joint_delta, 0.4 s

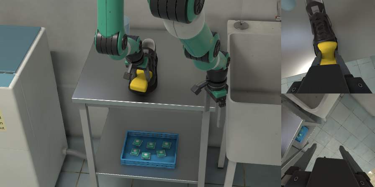R joints -41 32 23 0 -55 41, 272 40 868, 0 0 -100, 0 -100 0, 80. L joints 52 -21 84 2 -38 -3, 136 366 858, 27 31 -91, 76 -65 0, 42. Torso joints 517. Base. Camera -404 -1006 1989, 28 72 -64, 92 -39 -3

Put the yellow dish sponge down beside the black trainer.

R500500501500500500500 L517517484512496475497 B500500500
